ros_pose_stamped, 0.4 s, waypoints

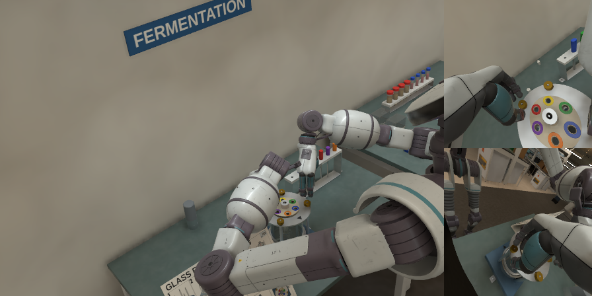R 573 -64 249, 0 1 -100, -51 86 0, 31, tips 22 33 153, 33 84 155, 9 84 154. L 668 83 233, 0 0 -100, -99 11 0, 30, tips 21 -33 153, 33 -83 155, 9 -83 154. Base. Camera -386 929 1378, 70 -46 -55, -61 -78 -12
right_pose: {position: {x: 0.5729, y: -0.0640, z: 0.2491}, orientation: {x: -0.263, y: 0.965, z: 0.003, w: 0.001}}
right_gripper: {position: 0.0307}
right_thumb: {thumb_x: 0.0216, thumb_y: 0.0327, thumb_z: 0.1529}
right_index: {index_x: 0.0332, index_y: 0.0840, index_z: 0.1546}
right_middle: {middle_x: 0.0091, middle_y: 0.0836, middle_z: 0.1545}
left_pose: {position: {x: 0.6682, y: 0.0825, z: 0.2327}, orientation: {x: -0.666, y: 0.746, z: 0.003, w: 0.000}}
left_gripper: {position: 0.0303}
left_thumb: {thumb_x: 0.0209, thumb_y: -0.0327, thumb_z: 0.1531}
left_index: {index_x: 0.0332, index_y: -0.0834, index_z: 0.1546}
left_middle: {middle_x: 0.0091, middle_y: -0.0833, middle_z: 0.1540}
base: {forward: 0.0000, left: 0.0000, turn_left: 0.000}

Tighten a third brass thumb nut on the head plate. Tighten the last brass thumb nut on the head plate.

right_pose: {position: {x: 0.5619, y: -0.0431, z: 0.2287}, orientation: {x: -0.333, y: 0.943, z: 0.003, w: 0.001}}
right_gripper: {position: 0.0308}
right_thumb: {thumb_x: 0.0218, thumb_y: 0.0326, thumb_z: 0.1531}
right_index: {index_x: 0.0332, index_y: 0.0841, index_z: 0.1546}
right_middle: {middle_x: 0.0091, middle_y: 0.0838, middle_z: 0.1546}
left_pose: {position: {x: 0.6724, y: 0.0819, z: 0.2125}, orientation: {x: -0.667, y: 0.745, z: 0.003, w: 0.001}}
left_gripper: {position: 0.0307}
left_thumb: {thumb_x: 0.0210, thumb_y: -0.0323, thumb_z: 0.1532}
left_index: {index_x: 0.0332, index_y: -0.0837, index_z: 0.1547}
left_middle: {middle_x: 0.0091, middle_y: -0.0835, middle_z: 0.1541}
base: {forward: 0.0000, left: -0.0001, turn_left: 0.000}
